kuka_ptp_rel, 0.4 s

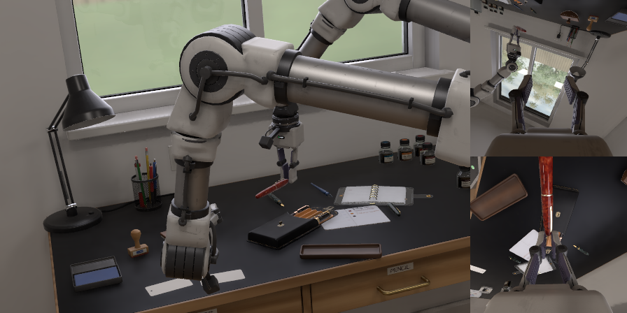R joints 117 12 77 -15 -37 96, 653 -361 170, 5 -7 -100, 100 -8 6, 9. L joints 109 6 96 111 -78 -156, 638 92 238, 46 -88 -10, 85 47 -23, 60. Torso joints 705. Camera -8 1068 691, 47 -84 -28, -88 -47 -9

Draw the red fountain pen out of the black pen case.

R: PTP_REL {A1 -0.82, A2 -9.61, A3 -1.92, A4 10.42, A5 -3.22, A6 -3.00}
R: GRIP(0.0)
L: PTP_REL {A1 -6.17, A2 -5.35, A3 -12.53, A4 -4.76, A5 -0.37, A6 -5.45}
L: GRIP(49.4)
